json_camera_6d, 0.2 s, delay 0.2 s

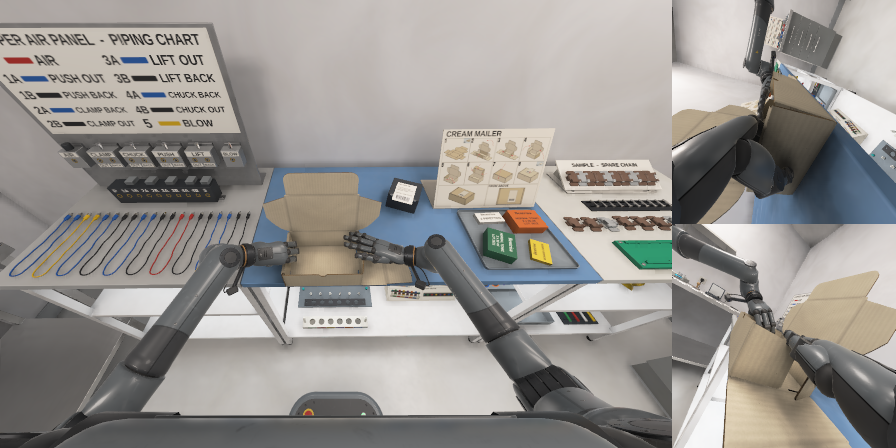R 94 129 744, -59 47 66, -72 -67 -17, 28, tips 57 103 74, 33 143 97, 6 153 101, -22 143 98. L -158 105 730, 18 9 98, -98 15 16, 5, tips 17 -39 121, 25 -60 123, 6 -61 124, -14 -64 121. Base. Head 0 49. Camera 1515, 0 -66 -75
{"right": {"position": [0.094, 0.129, 0.744], "rotation": [-0.360, 0.579, -0.732, -0.722, -0.669, -0.174], "gripper": 0.028, "thumb": [0.057, 0.103, 0.074], "index": [0.033, 0.143, 0.097], "middle": [0.006, 0.153, 0.101], "ring": [-0.022, 0.143, 0.098]}, "left": {"position": [-0.158, 0.105, 0.730], "rotation": [0.135, 0.984, -0.119, -0.975, 0.153, 0.160], "gripper": 0.005, "thumb": [0.017, -0.039, 0.121], "index": [0.025, -0.060, 0.123], "middle": [0.006, -0.061, 0.124], "ring": [-0.014, -0.064, 0.121]}, "base": [0.000, 0.000, 0.000], "head": [-0.001, 0.849]}

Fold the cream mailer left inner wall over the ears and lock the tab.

{"right": {"position": [0.095, 0.133, 0.748], "rotation": [-0.360, 0.578, -0.733, -0.727, -0.666, -0.168], "gripper": 0.029, "thumb": [0.060, 0.102, 0.074], "index": [0.033, 0.143, 0.097], "middle": [0.006, 0.153, 0.101], "ring": [-0.022, 0.142, 0.099]}, "left": {"position": [-0.156, 0.121, 0.748], "rotation": [0.112, 0.987, -0.118, -0.985, 0.126, 0.117], "gripper": 0.000, "thumb": [0.020, -0.045, 0.120], "index": [0.025, -0.057, 0.122], "middle": [0.006, -0.057, 0.122], "ring": [-0.014, -0.059, 0.120]}, "base": [0.000, 0.000, 0.000], "head": [-0.003, 0.849]}
